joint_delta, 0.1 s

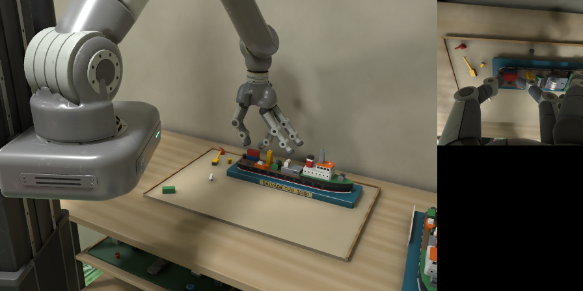R joints -65 44 -9 98 -1 45 64, 363 487 105, 0 0 -100, 90 -43 0, 22, tips 0 -24 176, 30 123 159, 0 21 178, -30 118 163. Torso joints 869. Base. Camera 332 -660 567, -6 92 -39, 100 7 1

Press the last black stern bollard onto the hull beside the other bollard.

R531500514479484504441501t500500500i500502498m500500500r500505496 B500500500
